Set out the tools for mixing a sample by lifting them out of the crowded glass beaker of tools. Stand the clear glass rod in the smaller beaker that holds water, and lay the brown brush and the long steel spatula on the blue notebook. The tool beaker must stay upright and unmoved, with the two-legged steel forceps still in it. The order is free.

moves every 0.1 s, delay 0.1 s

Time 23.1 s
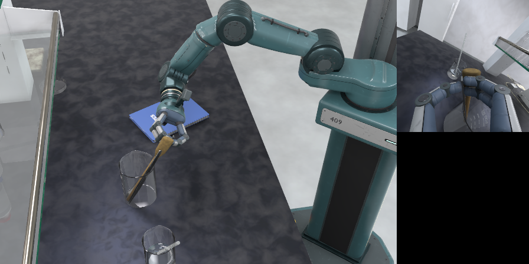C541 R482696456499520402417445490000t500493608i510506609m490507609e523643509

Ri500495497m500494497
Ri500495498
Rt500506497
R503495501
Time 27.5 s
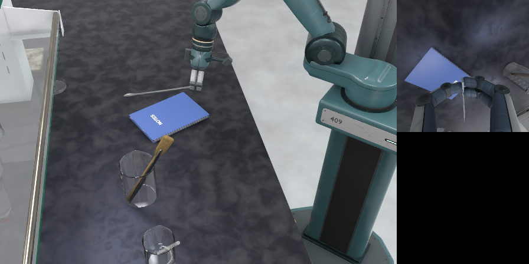C541 R498706526486597479492478403000t500494607i510506608m490506609e549615525

R507532535512487505500
R506534531510489504500
R505535525509491504500t500505497i500495497m500494495
R503535514506495503500
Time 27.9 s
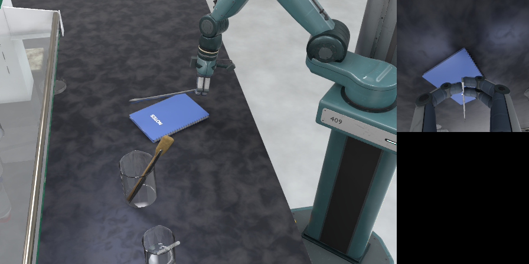C541 R500721541482598492512494401000t500494607i510506608m490506609e546621533

R501534504
R500527500501500500500
R501519499
R501509498
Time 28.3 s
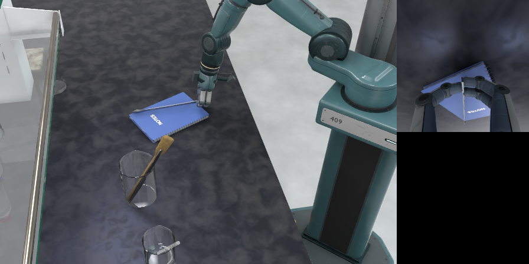C541 R501736546480598496517500401000t500494607i510506608m490506608e540631537

hold
hold
R500500499
hold
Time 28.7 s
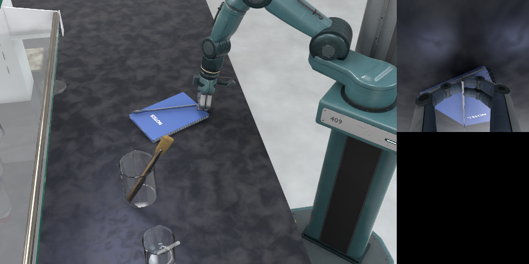C541 R501738545480598497517500401000t500494607i510506608m490506608e539633537

R500499499t500503499i500497499m500497499
Rt500501500i500499500m500499500
R501498499t500498500i500501500m500501500
R501498499t500497499i500503499m500503499
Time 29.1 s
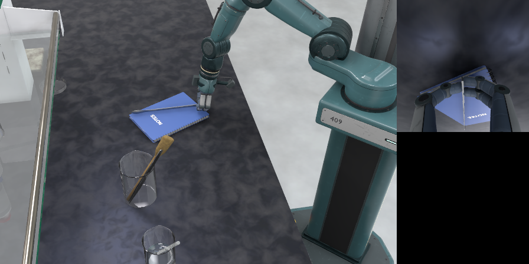C541 R501738546480598497517500401000t500493608i510506609m490506609e539633537

R501498499t500496499i500504499m500504499
Rt500492500i500508500m500508500
R501493499t500489502i500511501m500511501
R503483499
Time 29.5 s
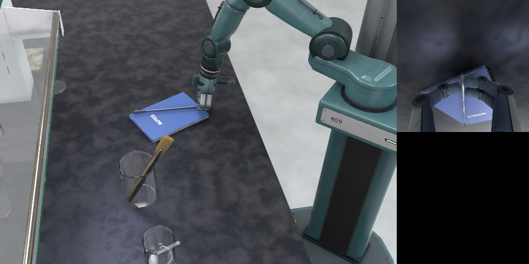C541 R501738546480598497517500401007t500488607i510510608m490510608e540632537

R503473494
R502466486500500501500t500498500
R500466474499500502500
R498471462499501503500
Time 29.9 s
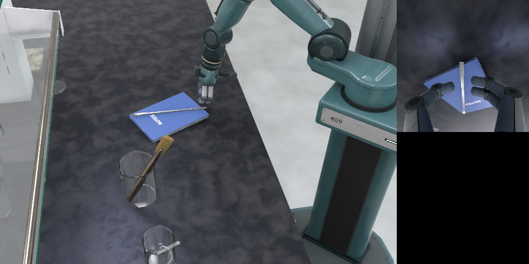C541 R502727543479598497516500401024t500480609i510519609m490519609e544623534

R496474455499501504500
R495476453499501504500
R494476453499501504500
R494476453499501504500
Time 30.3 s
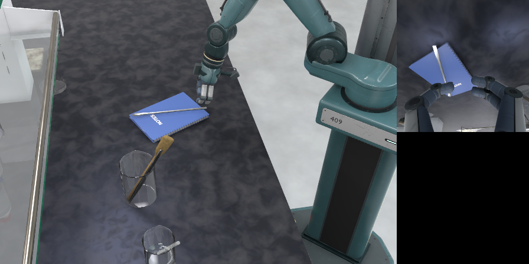C541 R500715525473596496515500401025t500480609i510519609m490519609e550614521

R494477454498501504500
R494478454498501505500
R493478453499501505500
R492479453499501505500
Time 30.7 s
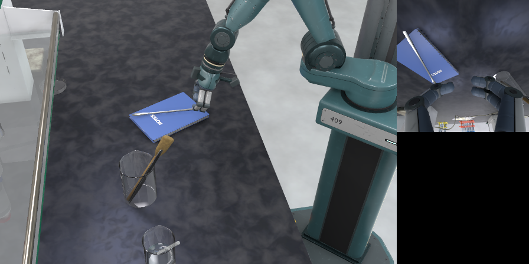C541 R497704504466594494513499401025t500480609i510519609m490519609e555609508

R491480453499501506500
R491480453498502506500
R490481452498502507500
R489484452498501507500
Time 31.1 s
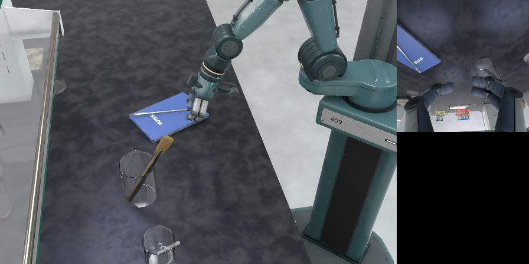C541 R493695483459591493511498401025t500480609i510519609m490519609e560606494

R487487454498502508500
R485491458498502509500
R486494464498502508500
R489497474498502506500
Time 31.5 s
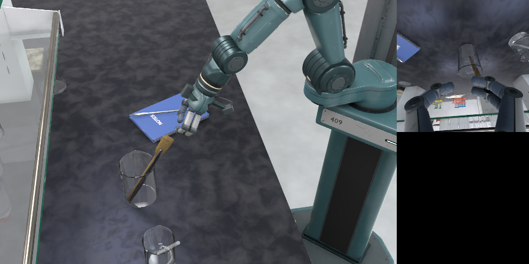C541 R487690463448585492509496401025t500480609i510519609m490519609e561606479

R494499486499501505500
R498499496
hold
hold
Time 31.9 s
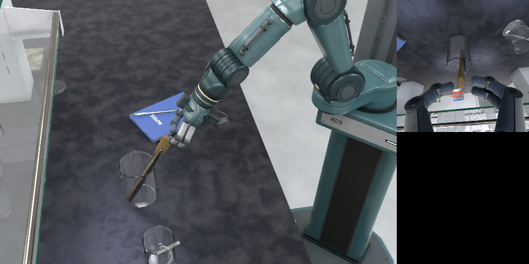C541 R484689455442581491508495400025t500480609i510519609m490519609e561608472

hold
hold
hold
hold
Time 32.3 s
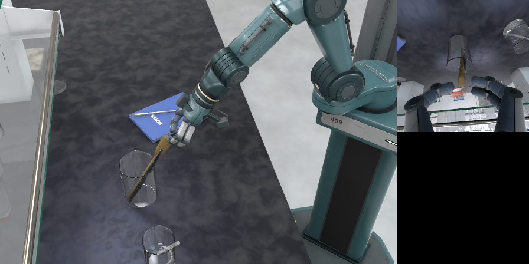C541 R484689455442581491508495400025t500480609i510519609m490519609e561608472

hold
hold
R500500502
hold
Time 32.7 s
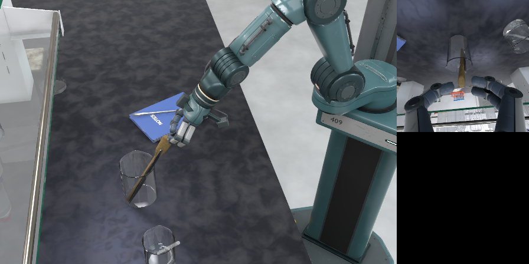C541 R484689455442581491508495400025t500480609i510519609m490519609e561608472

hold
hold
R496505501
R492511502
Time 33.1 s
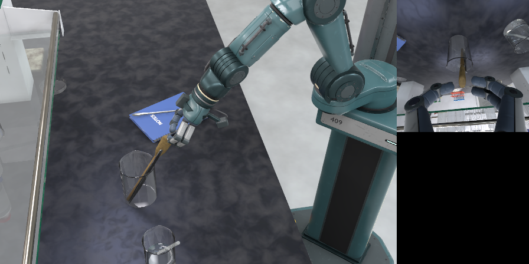C541 R483689455442581491508495400025t500480609i510519609m490519609e560608472

R492512501
R494510500
R495508500
R495506501
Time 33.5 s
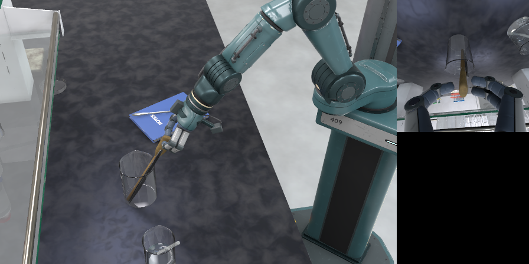C541 R480694455442581491508495400025t500480609i510519609m490519609e555611470

R497503501499500500500
R500501501
hold
hold
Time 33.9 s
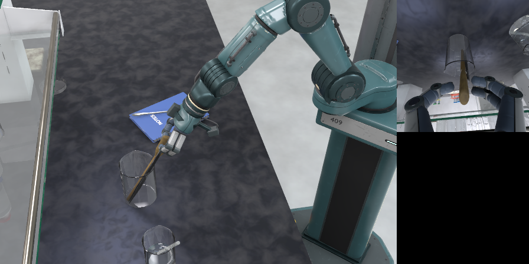C541 R478696455442581491508494400025t500480609i510519609m490519609e553612470

hold
hold
hold
Rt500507500i500495500m500495500
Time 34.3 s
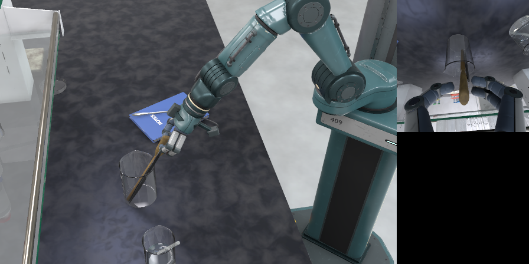C541 R478696455442581491508494400025t500480609i510519609m490519609e553612470

hold
Ri500495500
Ri500495500m500495501
Rt500502500i500495500m500495501
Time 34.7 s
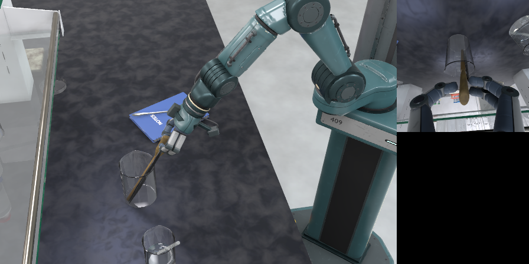C541 R478696455442581491508494400015t500486609i510515609m490515609e553612470

Rt500502500i500495500m500495500
Rt500503500i500495500m500494500
Rt500499499i500500499m500494499
Rt500501498i500499499m500499499
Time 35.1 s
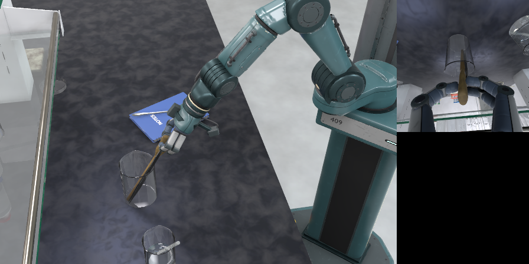C541 R478696455442581491508494400008t500487609i510510610m490510610e553612470

Rt500504497i500497498m500498498
Rt500507496i500495497m500497497
Ri500495497m500496497
Rt500506497i500494498m500495497
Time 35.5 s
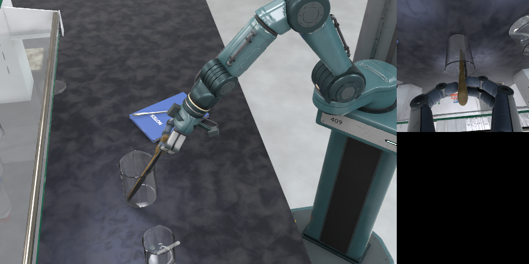C541 R478696455442581491508494400007t500488608i510510609m490509609e553612470

hold
hold
R503490503
R505480505
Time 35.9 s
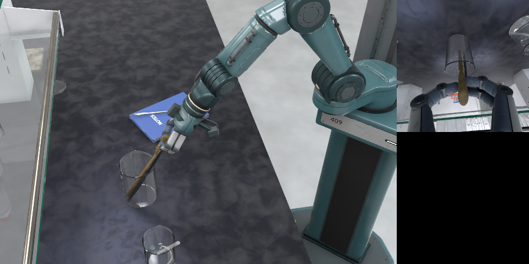C541 R478696455442581491508494400007t500488608i510509609m490509609e553612470

R507470507500500500500
R508463509
R510458510
R510457510
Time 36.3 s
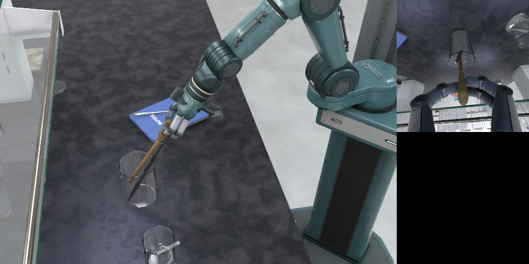C541 R481684458442581491508495400007t500488608i510509609m490509609e560607477

R509460509
R508464508
R507472506
R505481504
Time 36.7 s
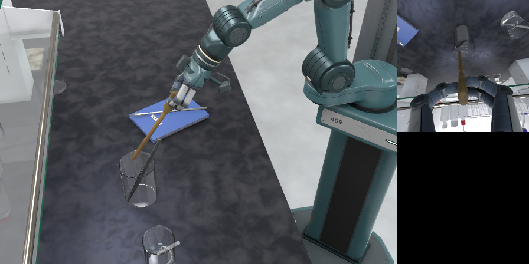C541 R485666462442581491508494400007t500488608i510509609m490509609e570604484

R502490502
hold
hold
R501500501
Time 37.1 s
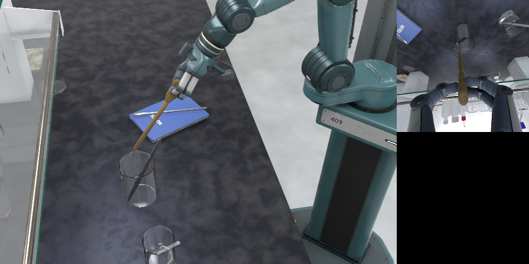C541 R486661463443581491508494400007t500488608i510509609m490509609e572604485

R500500503
R496500511502501502500
R490500521504503504500
R484501533506504507500i500494496
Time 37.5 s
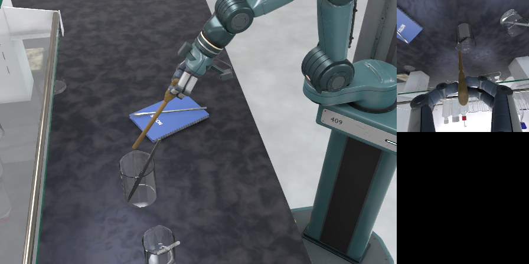C541 R485661465442581492507496400007t500488608i510509609m490509609e572604485

R480503542507505508500
R479503546508505509500
R480503548508505509500
R483505549508503509500
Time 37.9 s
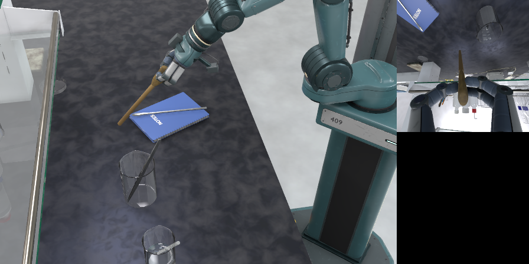C541 R476662482433574504500507400007t500488608i510509609m490509609e569604487

R486505551509502509500
R490507552508501507500
R494510551507499506500
R500514551506497505500
